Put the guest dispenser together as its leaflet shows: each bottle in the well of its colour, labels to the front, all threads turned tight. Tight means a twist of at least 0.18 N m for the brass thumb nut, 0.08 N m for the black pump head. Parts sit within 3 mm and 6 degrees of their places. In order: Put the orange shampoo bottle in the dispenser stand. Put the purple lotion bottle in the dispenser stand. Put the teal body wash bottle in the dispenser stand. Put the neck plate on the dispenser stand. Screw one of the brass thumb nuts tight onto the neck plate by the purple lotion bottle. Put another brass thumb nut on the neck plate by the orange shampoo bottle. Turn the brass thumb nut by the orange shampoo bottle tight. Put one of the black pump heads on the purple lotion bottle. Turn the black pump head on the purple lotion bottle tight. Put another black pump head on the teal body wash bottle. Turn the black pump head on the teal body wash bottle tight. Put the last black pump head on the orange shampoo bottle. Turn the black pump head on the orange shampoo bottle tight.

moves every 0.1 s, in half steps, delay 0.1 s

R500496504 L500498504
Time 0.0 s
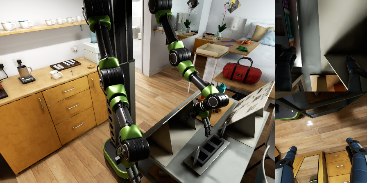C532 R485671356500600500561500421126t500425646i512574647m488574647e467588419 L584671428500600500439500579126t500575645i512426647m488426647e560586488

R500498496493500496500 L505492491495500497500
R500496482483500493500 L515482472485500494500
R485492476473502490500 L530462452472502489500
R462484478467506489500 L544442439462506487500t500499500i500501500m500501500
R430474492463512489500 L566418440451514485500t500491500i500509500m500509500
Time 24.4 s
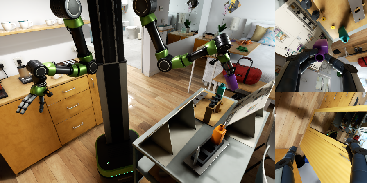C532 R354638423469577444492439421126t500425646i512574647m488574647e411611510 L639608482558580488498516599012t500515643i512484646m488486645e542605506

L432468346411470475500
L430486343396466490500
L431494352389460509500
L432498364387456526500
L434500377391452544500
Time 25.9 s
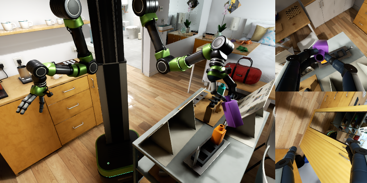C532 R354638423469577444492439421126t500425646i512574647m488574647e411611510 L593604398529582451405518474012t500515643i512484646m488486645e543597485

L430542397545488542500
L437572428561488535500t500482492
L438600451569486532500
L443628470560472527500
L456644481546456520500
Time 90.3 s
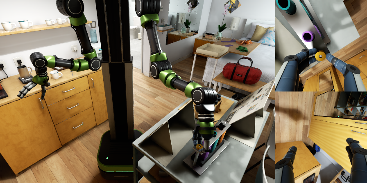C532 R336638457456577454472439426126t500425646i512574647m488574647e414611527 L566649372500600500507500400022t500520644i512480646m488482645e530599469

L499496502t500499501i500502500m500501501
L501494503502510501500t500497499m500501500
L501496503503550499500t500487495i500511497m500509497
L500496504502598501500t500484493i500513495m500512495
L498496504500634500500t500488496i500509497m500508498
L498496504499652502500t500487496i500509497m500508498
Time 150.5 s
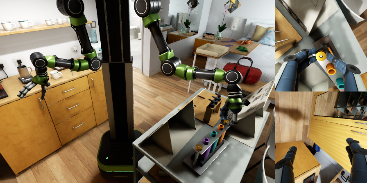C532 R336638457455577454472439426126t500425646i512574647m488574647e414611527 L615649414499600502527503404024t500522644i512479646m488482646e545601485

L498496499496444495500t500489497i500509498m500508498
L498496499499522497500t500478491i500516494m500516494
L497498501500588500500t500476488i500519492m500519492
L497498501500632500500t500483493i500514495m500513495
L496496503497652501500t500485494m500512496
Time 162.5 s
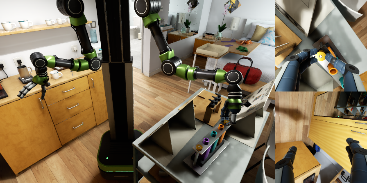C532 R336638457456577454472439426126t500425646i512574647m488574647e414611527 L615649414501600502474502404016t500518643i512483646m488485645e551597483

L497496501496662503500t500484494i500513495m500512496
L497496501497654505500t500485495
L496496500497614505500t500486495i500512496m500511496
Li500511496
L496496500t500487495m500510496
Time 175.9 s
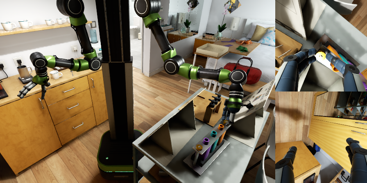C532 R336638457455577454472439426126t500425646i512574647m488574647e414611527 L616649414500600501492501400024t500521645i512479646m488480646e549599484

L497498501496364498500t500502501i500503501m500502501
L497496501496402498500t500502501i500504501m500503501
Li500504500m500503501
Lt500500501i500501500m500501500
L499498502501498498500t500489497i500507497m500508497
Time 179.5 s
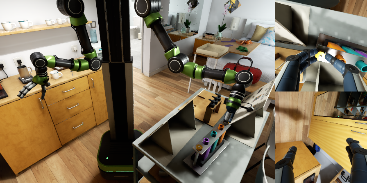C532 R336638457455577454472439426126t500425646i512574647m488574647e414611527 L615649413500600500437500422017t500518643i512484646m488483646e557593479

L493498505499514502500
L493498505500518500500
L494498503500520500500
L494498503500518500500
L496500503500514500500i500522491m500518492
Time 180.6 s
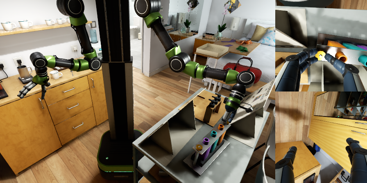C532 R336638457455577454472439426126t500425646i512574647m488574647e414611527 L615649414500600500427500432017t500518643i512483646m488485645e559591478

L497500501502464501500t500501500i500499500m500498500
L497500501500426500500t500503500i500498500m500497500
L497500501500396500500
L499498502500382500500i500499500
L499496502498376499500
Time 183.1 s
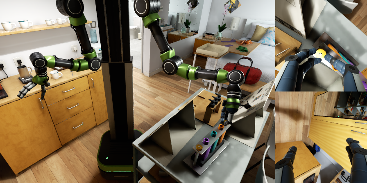C532 R335638457456577454472439426126t500425646i512574647m488574647e414611527 L613650414500600501474501403012t500517643i512480646m488495643e551598483

Li500530486m500505498
hold
Lm500503499
L505498503500504500500
L511496501498512499500
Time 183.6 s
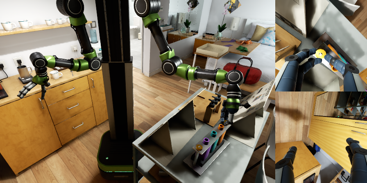C532 R336638457456577454472439426126t500425646i512574647m488574647e414611527 L613650414499600501481501402011t500517643i512481646m488496643e550599484

L515496501498520499500
L515496501496526498500
L515496501496528498500t500479491m500501500
L513496500498526499500
L513496500498522499500i500531486m500497502
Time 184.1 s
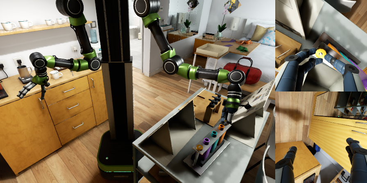C532 R335638457456577454471439426126t500425646i512574647m488574647e414611527 L613649414500600500466500406009t500516643i512480646m488499642e552597483

Lt500481492i500529487m500496503
Lt500483492i500526489m500495502
Lt500484493i500525490
Lt500485494i500526489
Li500528488
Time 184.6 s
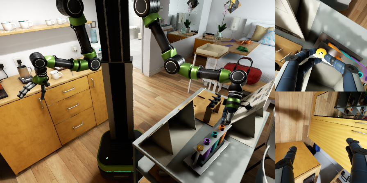C532 R335638457456577454471439426126t500425646i512574647m488574647e414611527 L614649414499600500461500408012t500516643i512481646m488494644e553596482

Lm500499500
Li500527488
hold
L511498501499504497500
L511498501498518499500
L511498501498532499500
L512498499498542499500
L510498498500544500500
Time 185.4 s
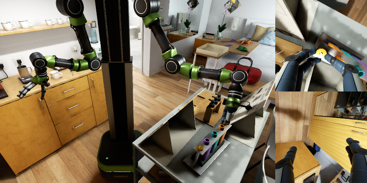C532 R335638457456577454471439426126t500425646i512574647m488574647e414611527 L614649414499600500452500413012t500517643i512481646m488493644e555595481

L510498498500538500500
L509498500500530500500
Lt500483493i500528487m500500501
L507498499
Lm500498502
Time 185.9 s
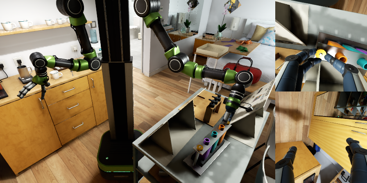C532 R335638457456577454472439426126t500425646i512574647m488574647e414611527 L614649414499600500434499425011t500516643i512481646m488495644e558592479

L508498498499502497500
Lt500485494i500527488m500496502
hold
Lt500486495i500526488m500495502
hold
L508498498498502499500
L508498498498510499500t500486495m500494502
L508498498498516499500
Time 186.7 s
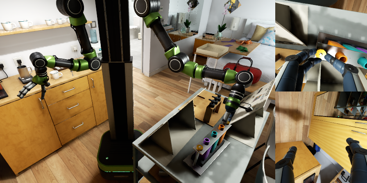C532 R335638457456577454472439426126t500425646i512574647m488574647e414611527 L614649414499600500433500425011t500517644i512481646m488495644e558592479

L508498498498522499500
L506498497498524499500t500487495i500525489
L505498498501522498500m500493503
L505498498501518498500
Li500524489
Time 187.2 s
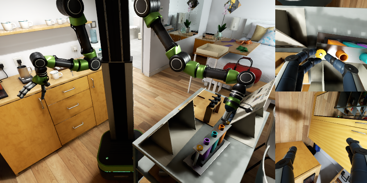C532 R335638457456577454472439426126t500425646i512574647m488574647e414611527 L614649414499600500424500435011t500517644i512481646m488495644e560590477

hold
hold
hold
L504498500t500492497i500516494m500495502
L504498502t500498499i500504499m500499500
Lt500501500i500499500
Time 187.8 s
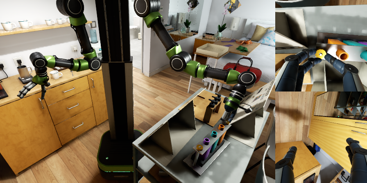C532 R335638457456577454472439426126t500425646i512574647m488574647e414611527 L614649415499600501422500437012t500517644i512481646m488495644e560590477

Lt500502500i500498500m500497500
L505496498500500500500t500503500i500497500m500495501
Lt500505500i500495500m500490501
Lt500508501i500495500m500478503
Lt500505501i500498500m500474503
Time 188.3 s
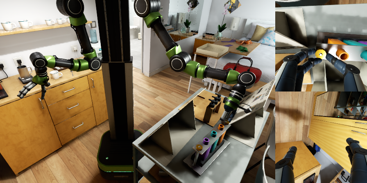C532 R336638457456577454472439426126t500425646i512574647m488574647e414611527 L614650415499600501422500437020t500522644i512476647m488494643e560590477

Lt500502501m500474503
Lm500490501
L498494504t500505500i500495500m500495500
L497472505500498500500t500514500i500487500m500492500
L497450510500494500500i500487500
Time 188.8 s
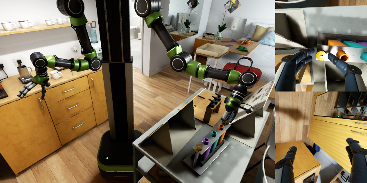C532 R336638457455577454472439426126t500425646i512574647m488574647e414611527 L615649414499600501422500437040t500528645i512472647m488469646e560590477

L501434523500482500500
L507430542500472500500
L515438569500460500500
L524448595500452500500
L532462623498442499500
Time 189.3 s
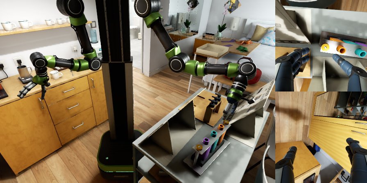C532 R336638457455577454472439426126t500425646i512574647m488574647e414611527 L617637421500600500433500426061t500539645i512461647m488462646e558594484

L537472647501432498500
L541486667503424499500
L543494675507422499500
L542504672507422499500
L542512660510424498500
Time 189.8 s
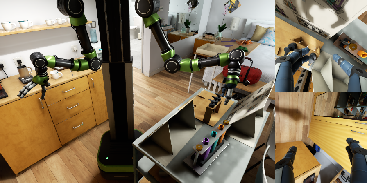C532 R336638457456577454472439426126t500425646i512574647m488574647e414611527 L625633451500600501475501403061t500539645i512461647m488462646e552602499

L533522631508436498500
L524528596508450498500
L512522558505470498500
hold
hold
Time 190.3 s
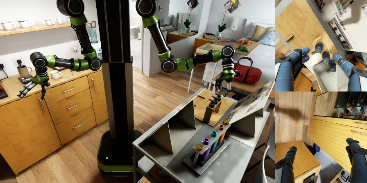C532 R336638457456577454472439426126t500425646i512574647m488574647e414611527 L631638473499600505512506401061t500539645i512461647m488462646e548605506

hold
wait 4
L497498501
L496500498
hold
hold
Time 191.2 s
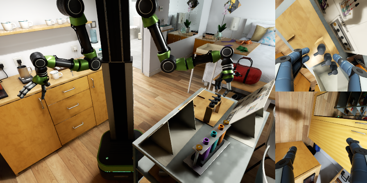C532 R336638457456577454472439426126t500425646i512574647m488574647e414611527 L631638473499600506513506401061t500539645i512461647m488462646e548605506

hold
hold
L496516503500498500500
L496534503
L495552504
L496558503500498500500t500496500i500504500m500504500
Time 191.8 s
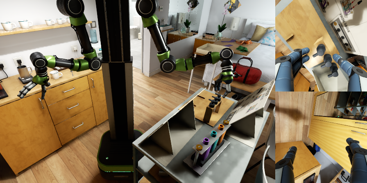C532 R336638457456577454472439426126t500425646i512574647m488574647e414611527 L631642473499600506514506401061t500539645i512461647m488462646e547605506

L496558503t500488500i500512500m500512500
L498552504i500512500m500512500
L498536504t500488500i500512500m500512500
Lt500489500i500512500m500512500
L497506501t500494499i500505499m500505499
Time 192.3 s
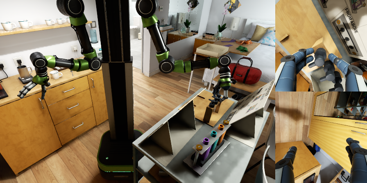C532 R336638457456577454472439426126t500425646i512574647m488574647e414611527 L630652473499600506515506401031t500525645i512476647m488476647e545606507

L497500501t500498500i500503500m500502500
Lt500497499i500504499m500503499
Lt500487496i500512497m500511497
Lt500477491i500519494m500518494
Lt500478490i500518493m500517494
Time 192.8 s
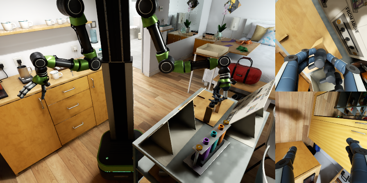C532 R336638457456577454472439426126t500425646i512574647m488574647e414611527 L630652473499600506515506401022t500520644i512480646m488481646e545606507

Lt500479491
Lt500482493i500516494m500516495
Lm500515495
Lt500483494
Li500515495
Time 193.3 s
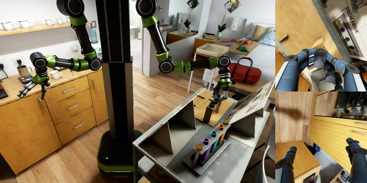C532 R336638457456577454472439426126t500425646i512574647m488574647e414611527 L630652473499600506515506401022t500519644i512480646m488481646e545606507

Lt500484494m500514495
Li500514495
Lt500484494
Lt500485494m500513495
hold
L499494502
L499470502
L499440502
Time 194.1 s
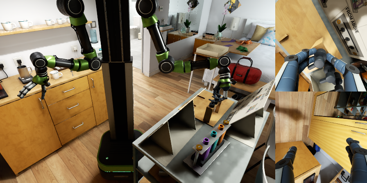C532 R336638457456577454472439426126t500425646i512574647m488574647e414611527 L630652473499600506515506401022t500520644i512480646m488481646e545606507

L496398503t500487496i500512497m500511497
L496364503t500488496i500511496m500510497
L496340503498496499500t500487495i500512496m500511496
L496336500498492499500t500485494i500513495m500513495
L487356486498490499500t500483494i500515495m500514495
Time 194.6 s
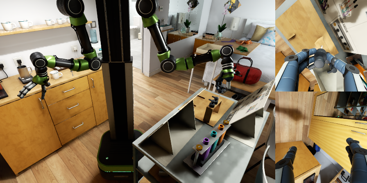C532 R336638457455577454472439426126t500425646i512574647m488574647e414611527 L630630473500600506516506401022t500520644i512480646m488481646e550603505

L475384466497490501500t500482493m500515495
L458422435497496501500
L441454403496500500500
L425478376496506500500
L414490359496510500500
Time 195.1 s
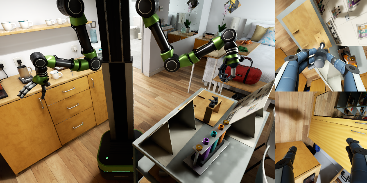C532 R336638457455577454472439426126t500425646i512574647m488574647e414611527 L624611462500600504519504402022t500520644i512480646m488481646e552602499

L407496351496512500500
L406498348494512499500
L406498348496510500500
L406498348497510501500
L405496346500510500500
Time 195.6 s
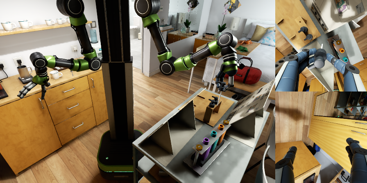C532 R336638457455577454472439426126t500425646i512574647m488574647e414611527 L607611432500600501512501401022t500520644i512480646m488481646e545602489

L405498346502508501500
L405500346504506502500t500483494m500514495
L407500346504506502500
L409506352504504500500
L414512359
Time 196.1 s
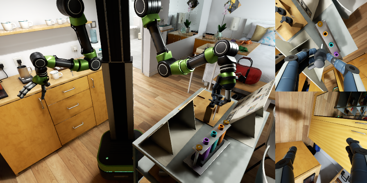C532 R336638457455577454472439426126t500425646i512574647m488574647e414611527 L589611401499600504507504400022t500520644i512480646m488481646e541597473

L429520387503498499500
L448524418
L468520454500496500500
hold
hold
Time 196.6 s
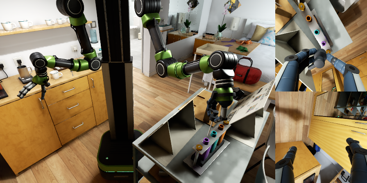C532 R336638457456577454472439426126t500425646i512574647m488574647e414611527 L577615382499600507508507401022t500520644i512480646m488481646e538594465

hold
hold
hold
hold
hold
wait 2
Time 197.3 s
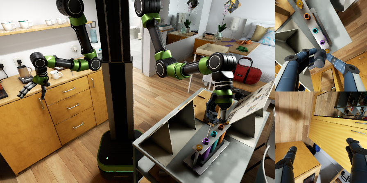C532 R336638457456577454472439426126t500425646i512574647m488574647e414611527 L577616381499600506508506401022t500520644i512480646m488481646e538594465

hold
L501498503
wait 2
L500510504500504500500
L500526504500506500500t500484494i500514495
L500548504500506500500
L500564504
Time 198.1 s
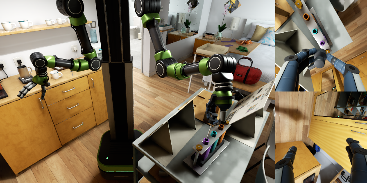C532 R336638457456577454472439426126t500425646i512574647m488574647e414611527 L577619381500600506506506400022t500520644i512480646m488481646e538594466

L498576504
L498578504
L499574502
L498564504
L499544502
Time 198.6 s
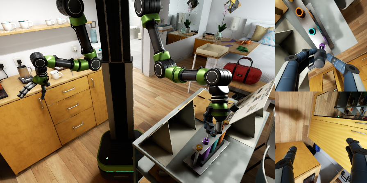C532 R336638457456577454472439426126t500425646i512574647m488574647e414611527 L577634381499600507505507400022t500520644i512480646m488481646e536597469

hold
hold
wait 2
L498498504
hold
hold
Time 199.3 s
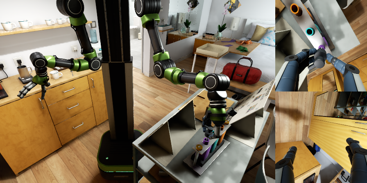C532 R336638457456577454472439426126t500425646i512574647m488574647e414611527 L577637381500600506505506400022t500520644i512480646m488481646e535598470

L498498504498502499500
L498500504498504499500
L498504504
L498508504500504500500
L499512502
L499514502
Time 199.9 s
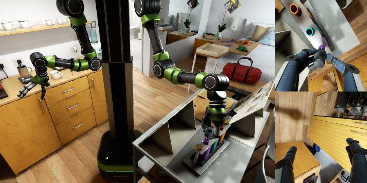C532 R336638457456577454472439426126t500425646i512574647m488574647e414611527 L577638382500600506503506400022t500520644i512480646m488481646e535598470

L499514502
L499514502
L499514502
L498514504
L498514504
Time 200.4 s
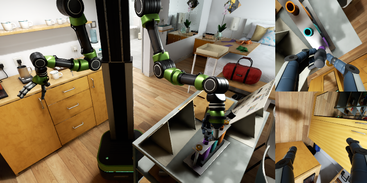C532 R336638457456577454472439426126t500425646i512574647m488574647e414611527 L577641381500600506503506400022t500520644i512480646m488481646e535598470

L498514504
L499512502
L499512502
L499512502
L499514502
